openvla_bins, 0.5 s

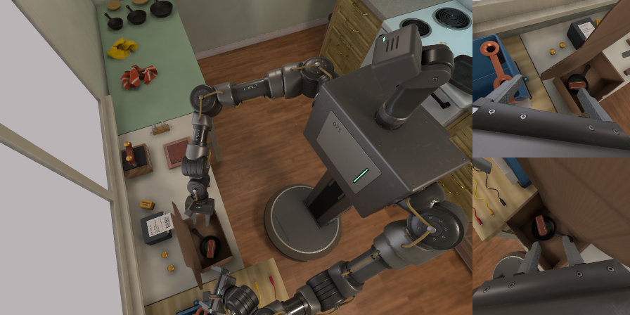R -149 271 1030, -4 84 54, -99 -10 8, 44. L -101 471 899, -58 17 80, 31 -86 41, 110. Base. Camera 1220, -4 -44 -90

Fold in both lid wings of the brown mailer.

83 57 128 111 141 163 160 128 128 128 128 128 128 255 128 128 128
